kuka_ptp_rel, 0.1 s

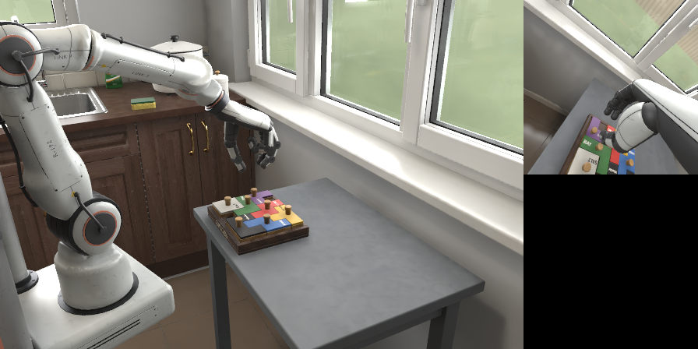R joints -4 -19 130 -41 41 35, 523 -13 144, 5 -3 -100, 93 -37 6, 36, tips 21 37 176, 34 95 178, 9 95 178, -14 58 93, -30 55 84. Torso joints 330. Camera -263 -865 616, 64 66 -40, 71 -70 -3

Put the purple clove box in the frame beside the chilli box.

PTP_REL {A1 0.00, A2 -1.06, A3 -1.03, A4 0.54, A5 2.20, A6 -2.12}
GRIP(36.3)
SET_little({little_x -0.7, little_y -0.1, little_z 0.9})
